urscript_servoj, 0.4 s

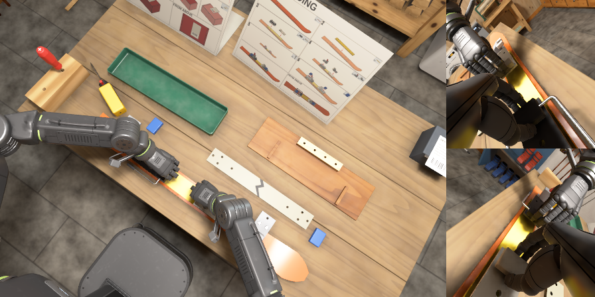R joints 93 40 -107 96 119 -46 -49, 496 -72 60, 0 0 -100, -1 100 0, 25, tips 13 19 104, 18 57 106, 4 58 106, -11 53 102, -23 53 92. L joints 89 41 -102 96 115 -49 -47, 495 73 59, 0 0 -100, 0 100 0, 25, tips 13 -21 104, 18 -58 106, 4 -59 105, -10 -53 102, -23 -55 92. Torso joints 651. Base. Camera 474 -145 972, 20 12 -97, 58 -81 2
servoj([1.6221, 0.6919, -1.8710, 1.6752, 2.0721, -0.8058, -0.8552]) # right
rq_move(175) # right
set_thumb([0.013, 0.019, 0.104]) # right
set_index([0.018, 0.057, 0.106]) # right
set_middle([0.004, 0.058, 0.106]) # right
set_ring([-0.011, 0.053, 0.102]) # right
set_little([-0.023, 0.053, 0.092]) # right
servoj([1.5588, 0.7121, -1.7847, 1.6799, 2.0084, -0.8488, -0.8250]) # left
rq_move(176) # left
set_thumb([0.013, -0.021, 0.104]) # left
set_index([0.018, -0.058, 0.106]) # left
set_middle([0.004, -0.059, 0.105]) # left
set_ring([-0.010, -0.053, 0.102]) # left
set_little([-0.023, -0.055, 0.092]) # left
set_torso([0.651])
set_base([0.000, 0.000, 0.0000])

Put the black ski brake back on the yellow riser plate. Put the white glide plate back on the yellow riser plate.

servoj([1.6282, 0.6850, -1.8860, 1.6852, 2.0477, -0.7860, -0.8224]) # right
rq_move(221) # right
set_thumb([0.013, 0.031, 0.101]) # right
set_index([0.017, 0.050, 0.104]) # right
set_middle([0.004, 0.052, 0.104]) # right
set_ring([-0.011, 0.052, 0.101]) # right
servoj([1.5602, 0.7068, -1.7923, 1.6770, 2.0028, -0.8505, -0.8090]) # left
rq_move(224) # left
set_thumb([0.014, -0.039, 0.099]) # left
set_index([0.017, -0.048, 0.103]) # left
set_middle([0.004, -0.053, 0.103]) # left
set_ring([-0.010, -0.054, 0.102]) # left
set_little([-0.023, -0.056, 0.092]) # left
